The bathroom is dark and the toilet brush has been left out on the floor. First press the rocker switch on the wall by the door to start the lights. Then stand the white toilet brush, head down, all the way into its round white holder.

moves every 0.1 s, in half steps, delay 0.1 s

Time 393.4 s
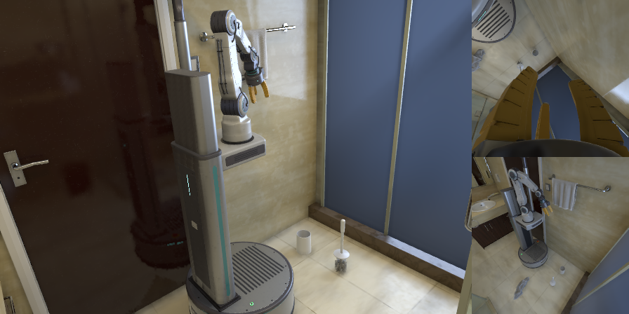C522 R530596687519592534467474591061e495500623

R600564490487512499500
R597564491488510500500
R595564490490510501500
R595566490493512501500
R593568491495512502500
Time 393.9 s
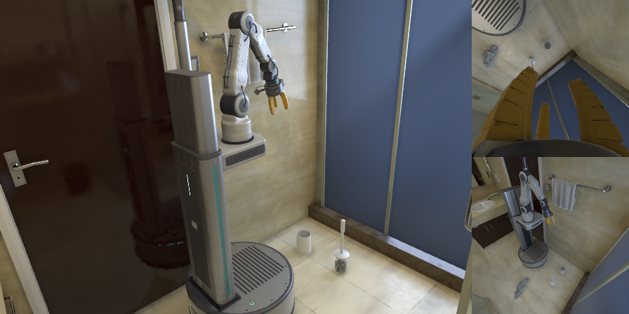C522 R555614687520596521477484596061e516505645

R591568490495510502500
R589568489497510501500
R587570489498510499500
R584570490498510499500
R583570487500512500500
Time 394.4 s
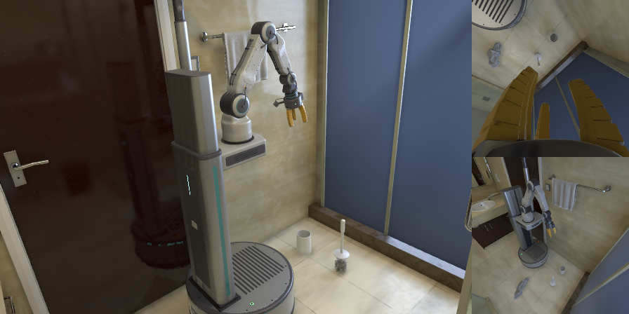C522 R577633685520597515487488598061e539519656

R583572487500512500500
R582572489501510498500
R580572488502510497500
R580572488502512497500
R580572488502512497500
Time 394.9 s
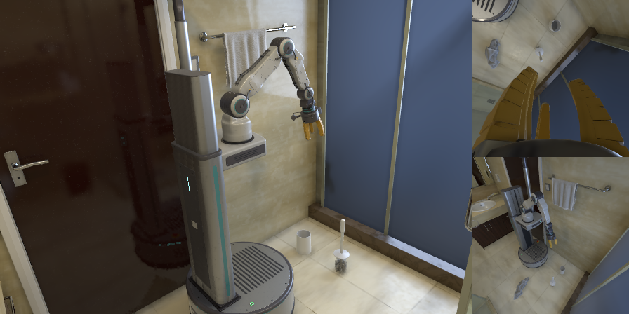C522 R597651683522597513496488599061e555534658

R580572485502510497500
R578572484502510497500
R575570485503510495500
R572566486503510495500
R564558488502510497500
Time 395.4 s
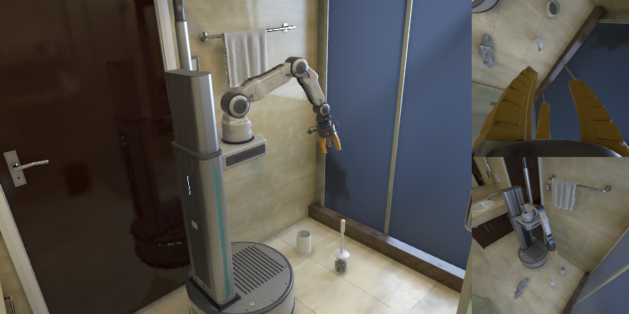C522 R620672680526596512507486599061e571562657

R556550490502508497500
R544538491502506497500
R533528491
R519514495501502498500
hold
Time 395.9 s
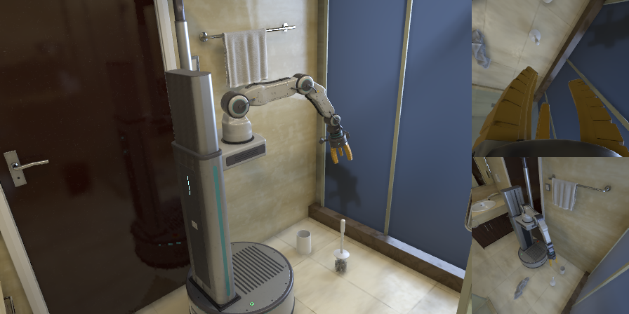C522 R633684677528595511513485598061e574576655

hold
R498500499
hold
hold
R498500499
R497500498
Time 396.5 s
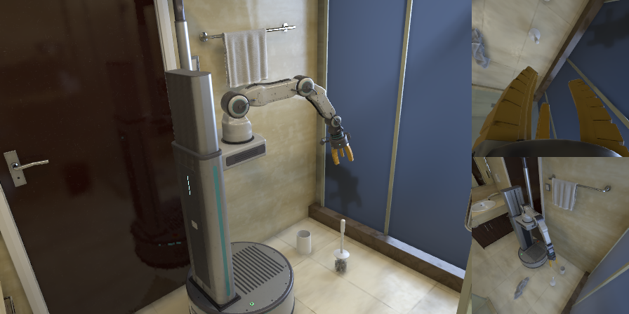C522 R633684677529595511513485598061e574576654

hold
hold
hold
R500502500
R500510500e500510500
R498518499e500518500
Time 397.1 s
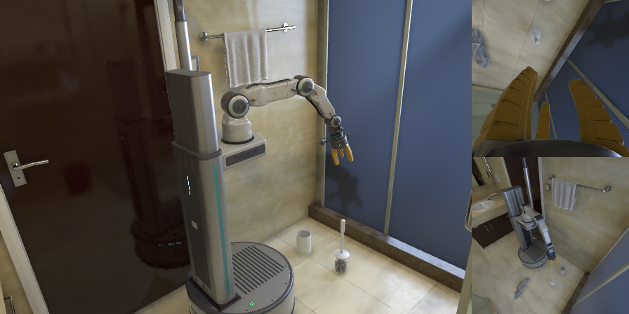C522 R633684677529595511513485598061e574576654

R498524499e500524500
R500530500e500532500
R500538500e500538500
R500544500e500544500
R500548500e500548500
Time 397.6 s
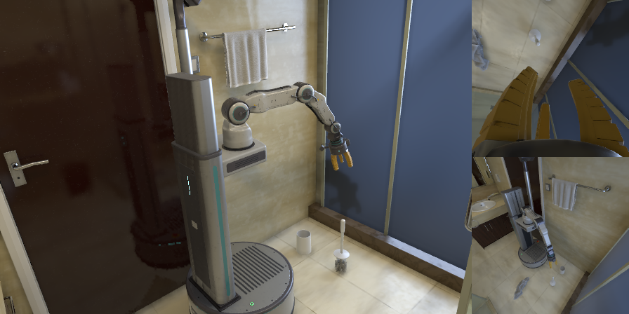C522 R633693677529595511513485598061e574584655

R498546499e500546500
R500544500e500544500
R501542498e500542500
R501534498e500536500
R500532500e500534500
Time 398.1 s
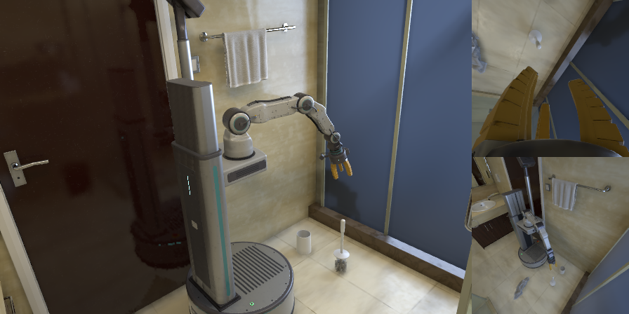C522 R633706677529595511513485598061e574597655

R498538499e500538500
R500540500e500540500
R500538500e500538500
R500532500e500534500
R498532499e500534500
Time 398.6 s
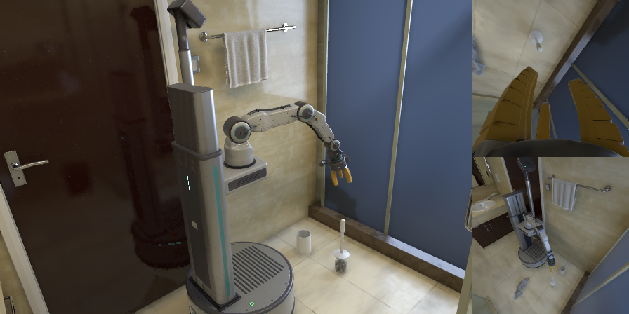C522 R633717677529595511513485598061e574609655

R498538499e500538500
R501540498e500542500
R501542498e500544500
R500544500e500544500
R500540500e500542500
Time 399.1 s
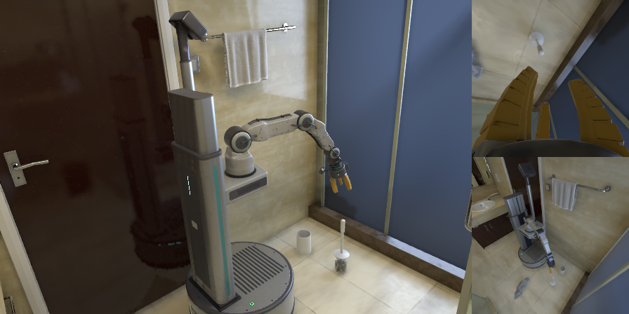C522 R633727677529595511513485598061e574618655

R500540500e500542500
R500542500e500544500
R500544500e500544500
R500540500e500540500
R498536499e500536500
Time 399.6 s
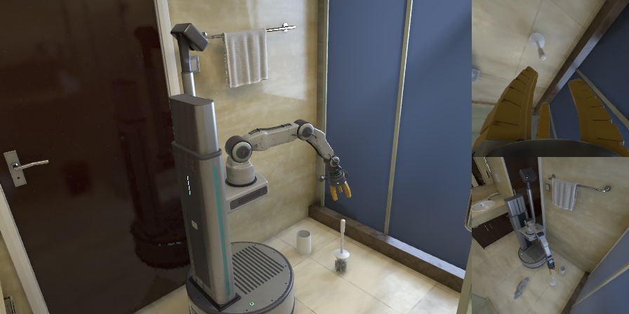C522 R633739677529595511513485598061e574630655

R498536499e500536500
R500538500e500538500
R500534500e500536500
R500536500e501538498
R501540498e500542500
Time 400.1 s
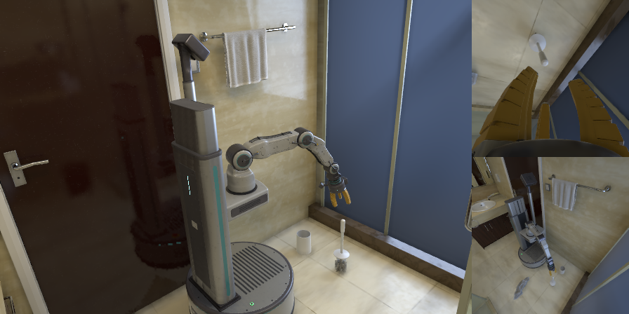C522 R632751677529595511513485598061e574642655

R501542498e500542500
R500538500e500538500
R500534500e500534500
R498530499e500530500
R498530499e500530500
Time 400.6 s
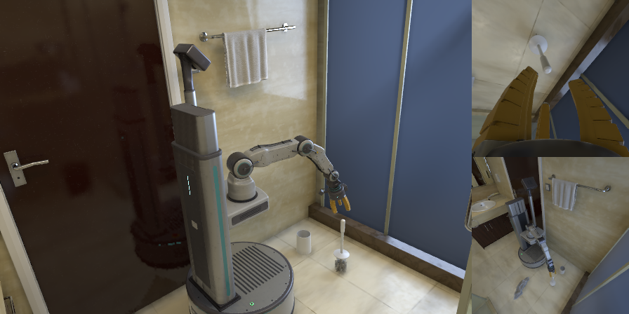C522 R633761677529595511513485598061e574652655

R500526500e500528500
R500518500e498522499
R500510500
hold
hold
